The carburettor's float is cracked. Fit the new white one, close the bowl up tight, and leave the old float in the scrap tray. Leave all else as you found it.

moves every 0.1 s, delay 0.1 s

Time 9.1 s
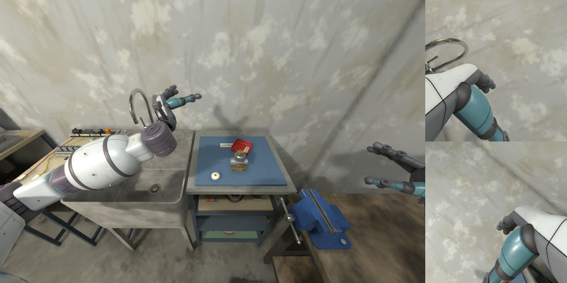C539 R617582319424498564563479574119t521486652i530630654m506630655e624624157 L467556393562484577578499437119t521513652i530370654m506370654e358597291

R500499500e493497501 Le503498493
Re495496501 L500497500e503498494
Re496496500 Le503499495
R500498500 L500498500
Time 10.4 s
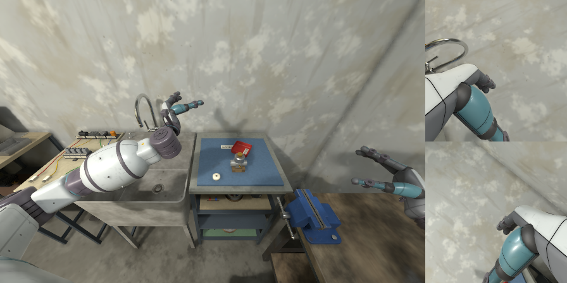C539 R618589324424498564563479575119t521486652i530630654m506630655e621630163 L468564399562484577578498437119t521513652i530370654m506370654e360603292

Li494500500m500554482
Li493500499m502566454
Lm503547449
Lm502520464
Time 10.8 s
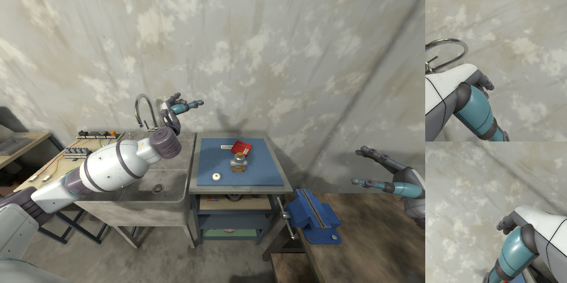C539 R618589324424498564563479575119t521486652i530630654m506630655e621630163 L468564398562484577578498437086t521514652i522374654m508440613e360603292

hold
Lm500502492
L500500500m500501494
hold
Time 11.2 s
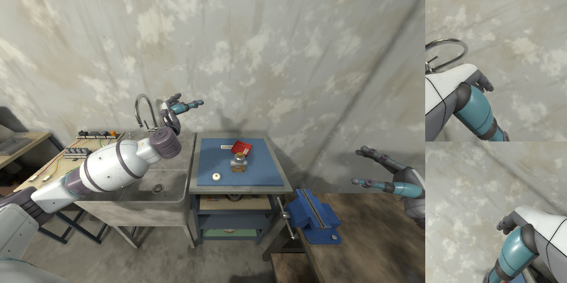C539 R618589324424498564563479575119t521486652i530630654m506630655e621630163 L468564398562484577578498437083t521514652i522375654m508446595e360603292

Ri501500500m501500500
Ri503500500m502500500
Ri503500500m503500500
hold
hold
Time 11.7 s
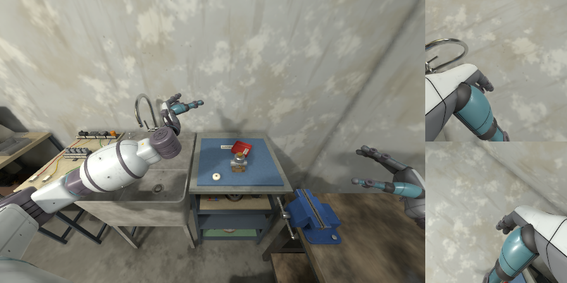C539 R618589324424498564563479575119t521486652i533629654m508630655e621630163 L468564399562484577578498437083t521514652i522375654m508446593e360603292

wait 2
Ri501499501 L500500500i499501500
R494500504499499497500t500503501i501494501m500496500e501501506 L501505500497501502500t500497501i499504500e502505498
R487501510498497493500t500507501i500490501m500493500e505501512 L503511499495501505500t500493501i500507500e503510495
R480502516497495489500t500510501i500489500m500490500 L504518499492502508500t500490501i500507499e503510494
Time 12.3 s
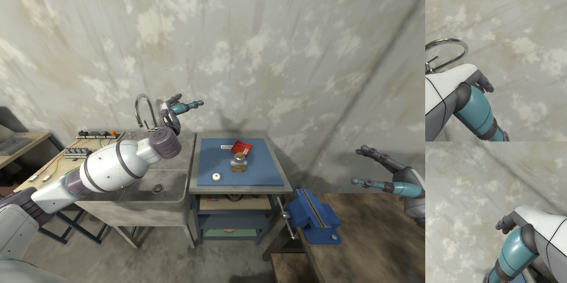C539 R617589326423501563562478576118t521488652i534624656m509628654e622630165 L469565399563488577577498437079t522512652i521381656m508446593e361605291

R475502521496494486500t500511500m500489500 L506523500490503510500t500489501i500507499e502508495
R471502523496493484500t500510500i500495499m500489500 L507525500489503511500t500490500i500507499e505510496
R468503524495493483500t500510500i500493500m500489500 L508528500487503512500t500490500i500508500e504505499
R467502525495493483500t500510500i500491500m500489500 L508527500487503512500t500489500i500505500e500494505
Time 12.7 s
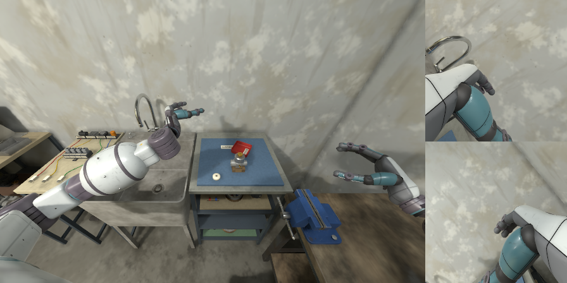C539 R605591334420522555549470582092t522502653i533614655m509614654e637617174 L472577398566509575575500434060t522498654i521390655m508446593e363609289

R467502525496493483500t500511500i500489500m500489500 L508527500487503513500t500489500i500505500e498488509
R468504524495493483500t500511500i500489500m500489500 L507529500487503513500t500496500i500505500e499489510
R470502522495493484500t500511500i500489500m500489500 L507526500488504512500t500497500i500504500e500490511
R471502521496493484500t500510500i500489500m500489500 L507525501488503511500e502492511
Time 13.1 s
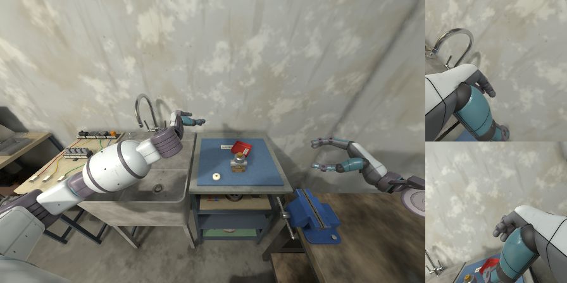C539 R593594343422542546533466588069t522513653i533602655m509602655e649604186 L475588398565532569573501431047t522488653i521396655m508446593e363606292

R470503522496494484500t500509500i500489500m500489500 L506523501489503510500t500488499i501511499m500500497e505494511
R469501523496494484500t500509500i500494500m500495500 L506519501491503509500t500499500i500501500m500499500e505494510
R466503524495493483500t500508500i500495500m500495500 L505518500492502508500t500501500i500498500
R466502525495492483500t500503499i500496499m500497499 L503510500495501505500m500500501
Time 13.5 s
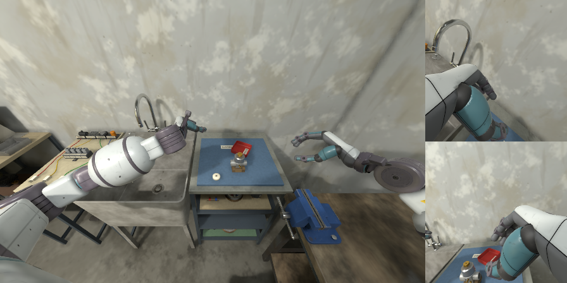C539 R578596353432565533514467593043t521526653i533589655m509589655e650603211 L478601398561553559569500428039t522483653i522402654m508446592e365603298

R466503525496492483500t501515497i499489498m500489497 L501504500497501502500
R465503524496493483500t500501500i500499500m500499500
R465503524496493483500t500505500i500498500m500498500
R465503524496493482500t499494502i501505501m500504502
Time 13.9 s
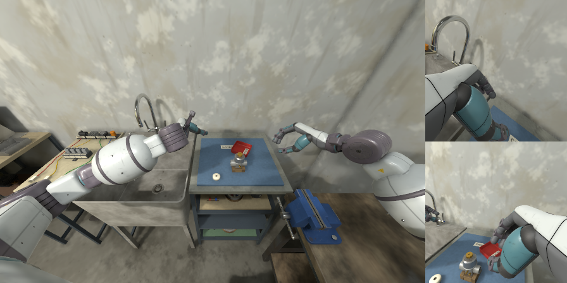C539 R566598362446581523497471596026t522536652i533582654m509582653e646604230 L478602397560557556569500427044t522486653i522399654m508446593e366603298

R464504524495493482500
R464504524495493483500
R465505524496492483500e472491556
R465505524496492483500e469489554
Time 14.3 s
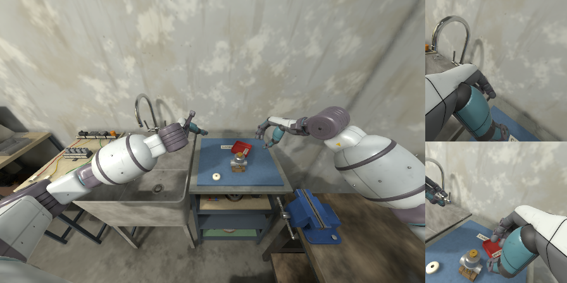C539 R550601374470595510479483596035t521530654i534586655m509586655e634600262 L478602397560557556569500427044t522486653i522399654m508446593e366603298

R464505524496493483500
R467511522496494484500
R471524518497494486500
R481529512498496491500
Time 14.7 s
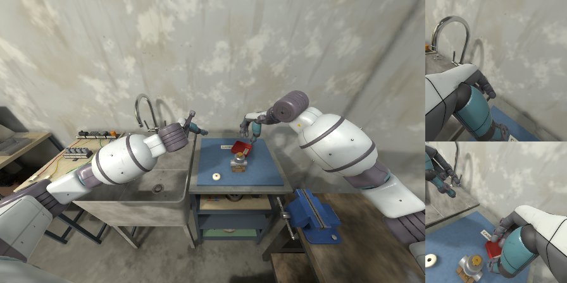C539 R538605383491600502467495594036t521530654i534586655m509586655e623595278 L478602397560557556569500427044t522486653i522399654m508446593e366603298

R492527506500499496500
R499518502500512499500e492512499
R500508499500531500500e486514504
R499501499500544500500e477511511
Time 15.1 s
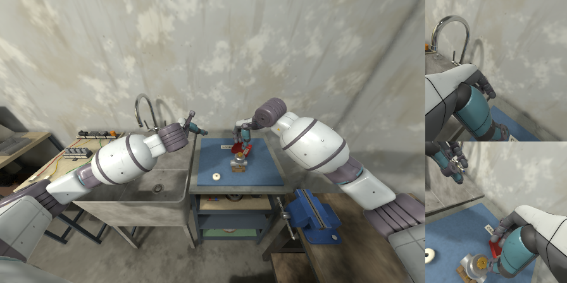C539 R533616386500600499476500597036t521530654i534586655m509586655e615599284 L478602397560557556568500427044t522486653i522399654m508446593e365603298

R499501500500551499500
R498499501500553499500e459508524
R498501500499553498500e461495530
R498501499499549498500e476468534
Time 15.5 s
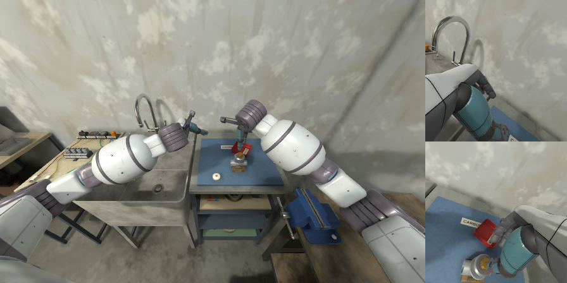C539 R533616386498600500540500592036t521530654i534586655m509586655e604602290 L478602398560557556568500427044t522486653i522399654m508446593e366603298

R499496500500538498500e495440533
R501497500500528499500e504429528
R502498499499524499500e501431523
R502499499499522500500e495443519
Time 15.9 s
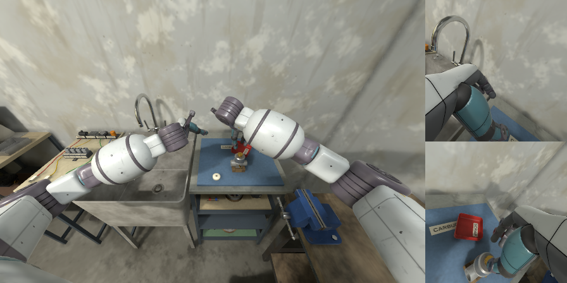C539 R532617386500600501587500550036t521530654i534586655m509586655e599575305 L478602397560557556568500427044t522486653i522399654m508446593e366603298

R500498501499516500500e493462513
R500500501499509500500e494480507
R500499500499504500500
hold
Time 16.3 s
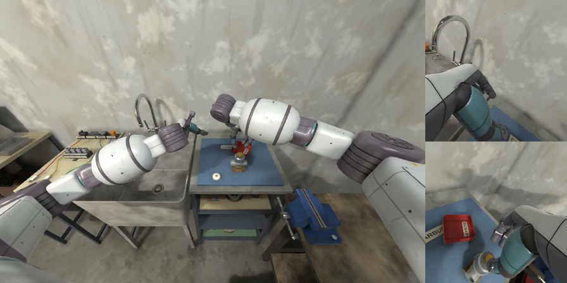C539 R533616386500600501595500531036t521530654i534586655m509586655e598564308 L478603397560557556568500427044t522486653i522399654m508446593e366603298

R501500499500500500500
L500500500
hold
hold
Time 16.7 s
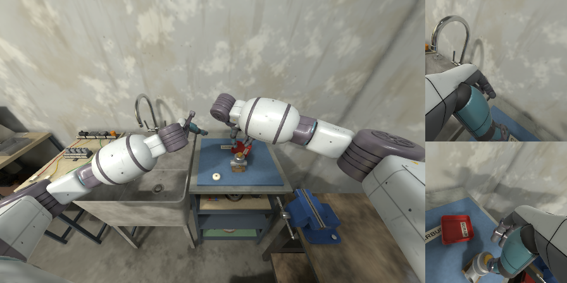C539 R533616386500600500595500531036t521530654i534586655m509586655e597564308 L478603398560557556568500427044t522486653i522399654m508446593e366603298

R500508498t500503500i500497500m500497500e502495500
R501516495t501505499i500499500m500498499e505490500
R502522494t501512497i499496499m500496498e505490500
R503524495t500501500i500498500m500499500e504492499
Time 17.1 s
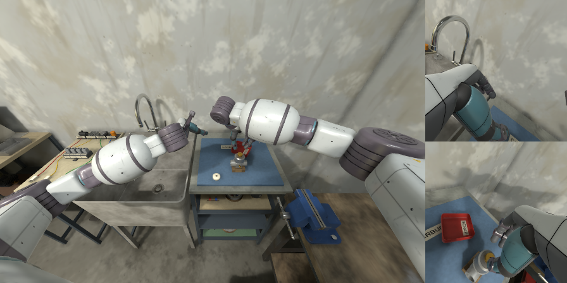C539 R533620385500600500595500531031t521532653i534585655m509584655e598562308 L478603397560557556568500427044t522486653i522399654m508446593e366603298

R502521497t500503500i500497500m500498500e501490500
R500516499t500507498i500496499m500496499e499488502
R499511500t500497500i500500501m500501500e498489503
R500507500i500501501e498492502
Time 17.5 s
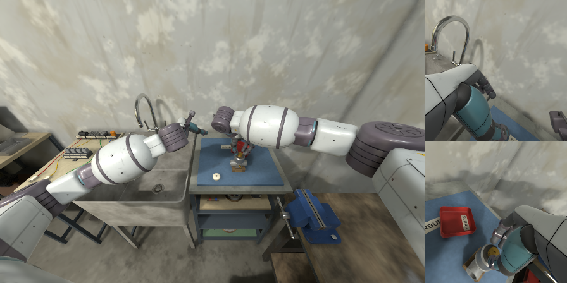C539 R533629383500600500595500531020t522540652i533580654m509580653e598556309 L478603397560557556568500427044t522486653i522399654m508446593e366603298

R501503500t500492502e499495500
Rt500497501i500502500
Ri500503500
Rt500501500
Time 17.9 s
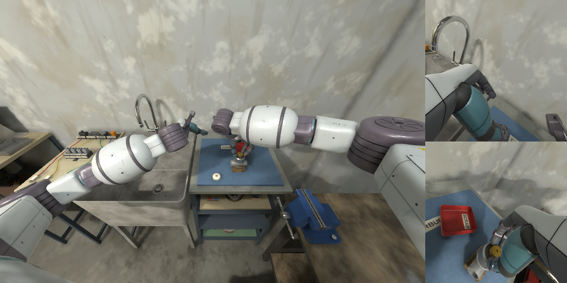C539 R534630384500600501595500531029t521532653i533580654m509583654e598555309 L478603398560557556568500427044t522486653i522399654m508446593e366603298

Rt500503500i500500501m500499501
R500500500t500506500i500497501m500496501e500496501
R500499500i500496500e500491501
Rt500505500i500494500m500494500e499489501
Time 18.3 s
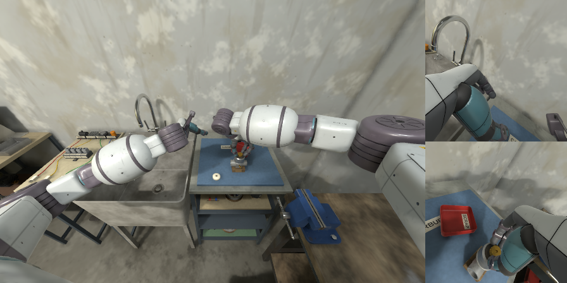C539 R534630384500600501595500531024t522536653i533580655m509581655e598554309 L478603397560557556568500427044t522486653i522399654m508446593e366603298

R500500500500499500500t500499500i500494500m500494500
R500499500500498500500t500499500i500498500m500494500e501493500
R500500500t500508498i500498499m500497498
R500500500500499500500t501521494i499493497m500494496
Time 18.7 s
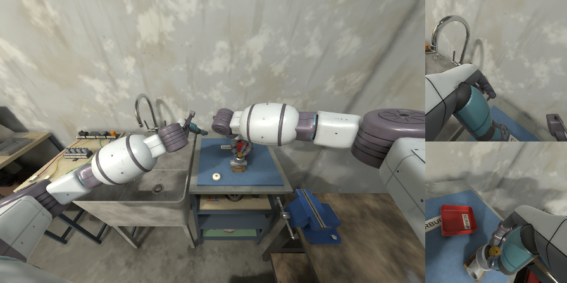C539 R534630384500600501595500533020t522535654i533575655m509576656e598550310 L478603397560557556568500427044t522486653i522399654m508446593e366603298

R500500500500498500500t503531489i498488495m499489494
R500499500500495500500t503531489i498486495m499487494
R500499500500491500500m499486494
R501499500500483500500
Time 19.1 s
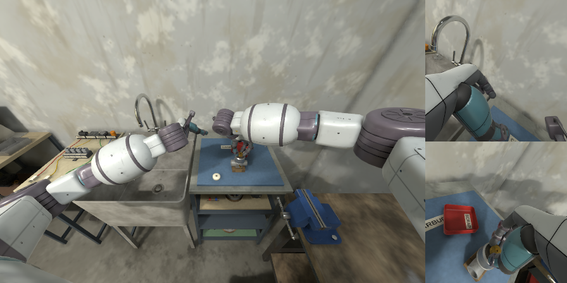C539 R534630383500600500592500540014t522541653i534575654m508577654e600549309 L478602397560557556568500427044t522486653i522399654m508446593e366603298

R501499500500475500500
R501500500500467501500
R501500500500460501500
R502499500501457501500
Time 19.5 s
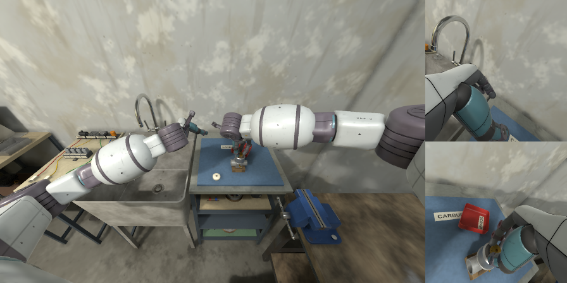C539 R534630384500600500569500572014t523541653i534575654m508576654e607546305 L478602397560557556568500427044t522486653i522399654m508446593e366603298

R502499500501460501500
R502499500501475501500
R501500500501491501500
R500500501t500528489i497486495
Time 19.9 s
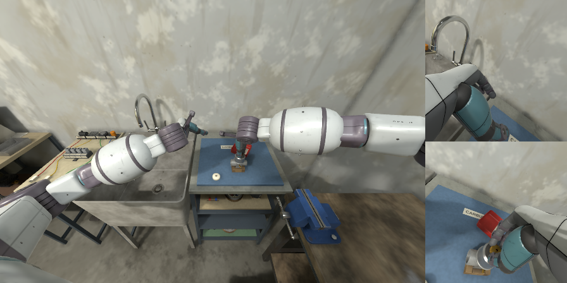C539 R534630383500600500530500596014t523541653i534575654m508576655e619543296 L478602397560557556568500427044t522486653i522399654m508446593e365603298

hold
hold
hold
R500500501500488500500t500526490i497487495m500487494
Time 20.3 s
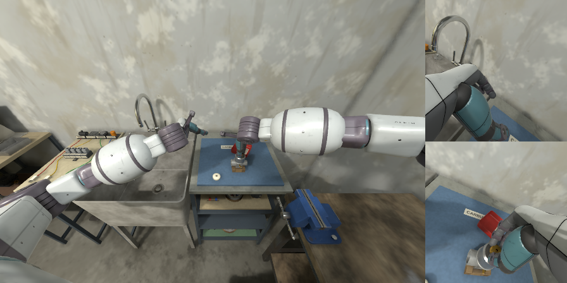C539 R534630383500600500530500595014t523541653i534575654m508577655e620543296 L478602397560557556568500427044t522486653i522399654m508446593e366603298

R500500501500476500500t499522492i498489496m500488495
R502499501500469500500t498520493m501490495e518492485
R502499500501467501500t498519494i498490497m501490496
R501499501501466501500t498518494i498491497
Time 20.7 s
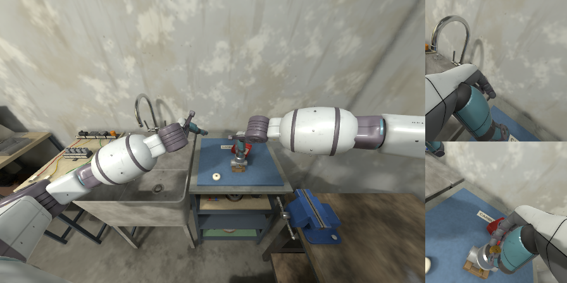C539 R534630383501600500494500600015t522540653i534574654m509577655e624542292 L478602397560557556568500427044t522486653i522399654m508446593e366603298

R500499501500467501500t499517495i498492498m500490496e508489492
R501499501500479501500t499517495m499491496
Rt499516495
Ri498493497
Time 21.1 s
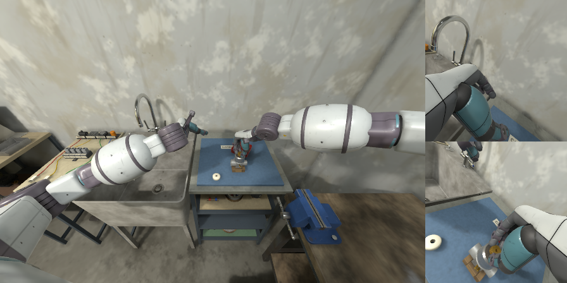C539 R534630383500600500458500591015t522540653i534575655m509577655e628538289 L478602397560557556568500427044t522486653i522399654m508446593e366603298

hold
Rt500512497i499495498m500493497
Rt500504499i500498500m500498499
R500498500501502500500t500499500i500500501m500501500
R500498500501507500500
R500499500500513500500t500499500i500501500m500501500
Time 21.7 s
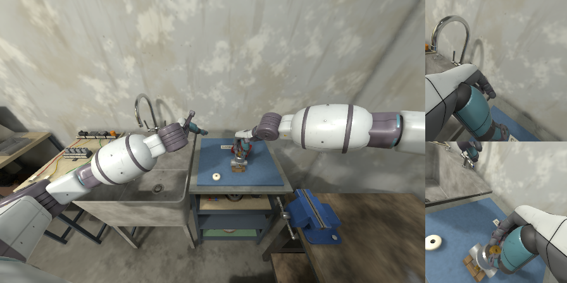C539 R534629383500600500459500591018t522539653i534576655m508578655e628538288 L478602397560557556568500427044t522486653i522399654m508446593e366603298

R500500500499526500500e496521504
R499500500499539499500t500498499i500503499m500503499
R499501500500547499500t500495500i499507499m500505500
R499501501500550499500t500495500i499507499m500503500
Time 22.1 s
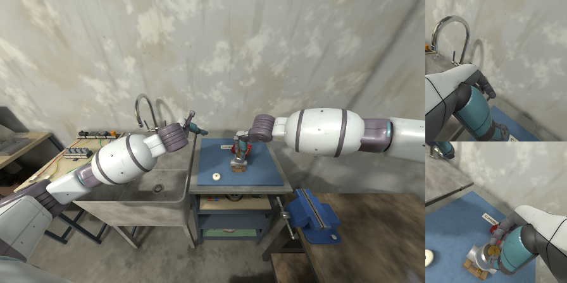C539 R534629383499600499505501600023t521536653i534578655m508581655e623546293 L478603398560557556568500427044t522486653i522399654m508446593e366603298

R498501500500551499500i499504500e461504530
R498501500499552498500t500499500
R499499500499552498500t500501500i500499501m501500500
R499501499498552498500i500499500e453508527
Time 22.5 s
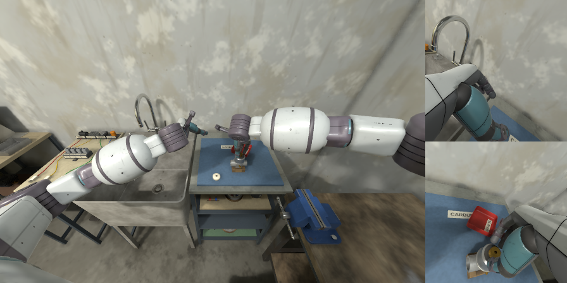C539 R534629384498600501566501575031t521532653i533584654m508583655e611548302 L478603397560557556569500427044t522486653i522399654m508446593e366603298

R499501499498552498500e449488527
R498500500498552498500e448475525
R498499500498552498500e449472520
R499500500498552498500e456483515
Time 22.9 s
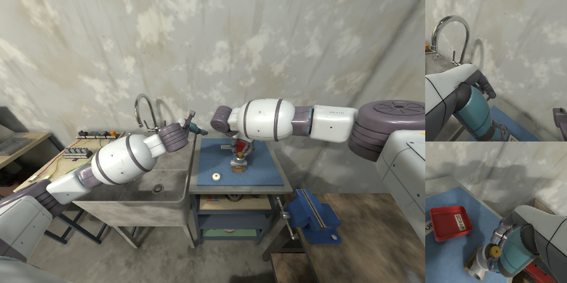C539 R534630383499600501600501496029t521533653i533583654m509583655e587542314 L478602397560557556569500427044t522486653i522399654m508446593e366603298

R500498501499552499500e464493511
R500501500498552500500e474505508
R500498501498552500500e481505505
R501500500498552500500
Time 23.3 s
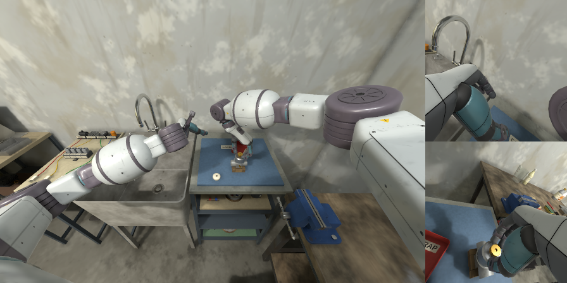C539 R534629384500600501575501434029t521533653i533583654m509583655e577541317 L478602398560557556568500427044t522486653i522399654m508446593e366603298

R500499501499552500500
R501500500499552501500
R501501500499552501500e524511493
R502500501499551501500
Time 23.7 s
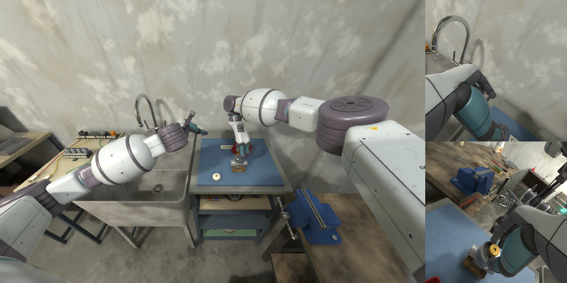C539 R534629383501600501497501400029t521533653i533583654m509583655e580548316 L478602397560557556568500427044t522486653i522399654m508446593e366603298

R501500501500537501500
R501499500500516502500
hold
hold
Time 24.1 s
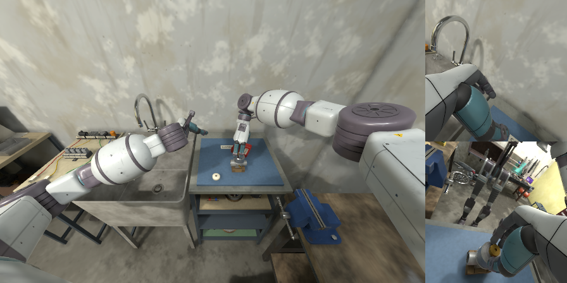C539 R534629383501600500456501410029t521533653i533583654m509583655e587549314 L478602397560557556568500427044t522486653i522399654m508446593e365603298

R499500501
hold
Rt500503500i500499500m500497500
R501500499t500505500i500496500m500494500
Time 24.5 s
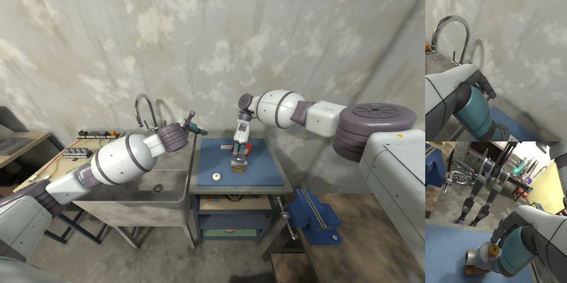C539 R534629384500600500456500410029t521533653i533583654m509583655e588549314 L478602397560557556568500427044t522486653i522399654m508446593e366603298

R501500499500499500500t500505500
R501500499t500505500i500496500m500494500
R501500499500499500500t500505500i500496500m500499499
R502501500500498500500t500504499i500499500m500498499
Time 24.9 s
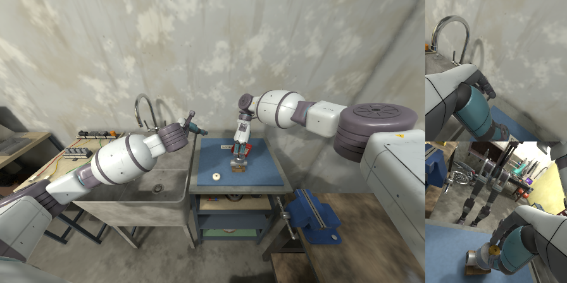C539 R534629383500600500457500410020t521537654i533579655m509577655e588549314 L478602397560557556568500427044t522486653i522399654m508446593e366603298

R501501500500497500500t501510497i500497499m499495498
R500501500500496500500t502515495i499494498m499492497
R500500500500489500500t502516495m499491497
R500500499500471500500i499493498m500491497
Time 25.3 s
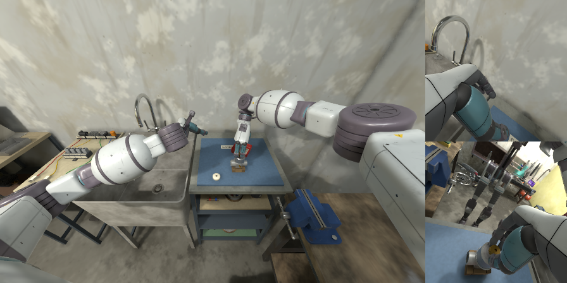C539 R535630383499600500462500407017t522540653i534578654m509576654e586549315 L478602397560557556568500427044t522486653i522399654m508446593e366603298

R499501500501455499500t501515496i499492498
R498501500501448499500
R498501500501447499500e481482505
R499501500501447499500
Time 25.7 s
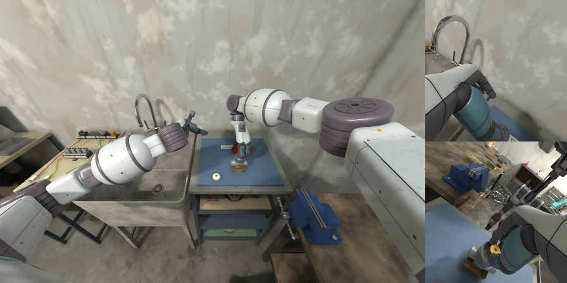C539 R535630383499600500527501404016t523540653i534577654m509575654e576545318 L478602397560557556568500427044t522486653i522399654m508446593e366603298

R500501500501448499500
R500501500501448499500
R500501500501448499500e512473495
R500501500501448500500
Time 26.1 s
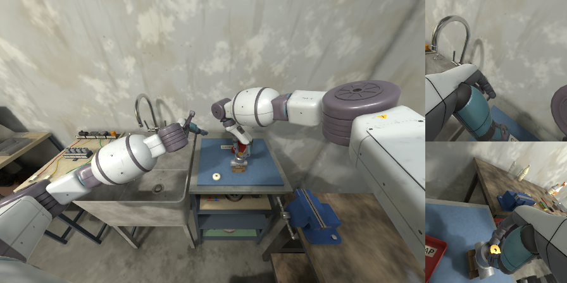C539 R534629384500600500588500452016t523539653i534577654m509575654e578534317 L478602397560557556568500427044t522486653i522399654m508446593e366603298

R500501500501448500500t499516495m500493497
R501501500501448500500e532482486
R501501500501448501500e541492483
R501501501501448501500
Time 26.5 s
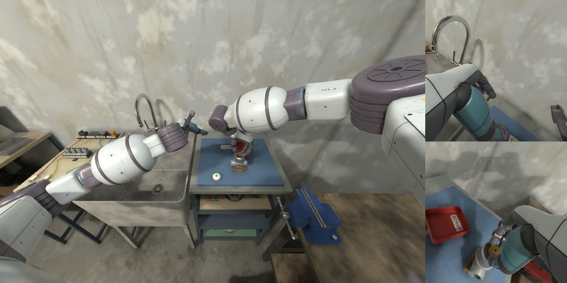C539 R534629383501600500598499519016t522539653i534577654m509575654e587527313 L478602397560557556568499427044t522486653i522399654m508446593e366603298

R501501500501449501500
R501501500501449502500
R501501501500448502500
R501501501500448502500e540494473
